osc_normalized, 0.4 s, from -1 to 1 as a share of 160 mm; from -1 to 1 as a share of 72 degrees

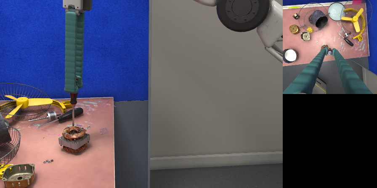R 1119 343 987, 10 3 -99, 53 -85 3, 25. Camera 246 1014 1363, 60 -71 -36, -77 -64 0

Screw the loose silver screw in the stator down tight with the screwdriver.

[0.000, -0.003, 0.028, -0.030, -0.009, 0.296, 0.99]
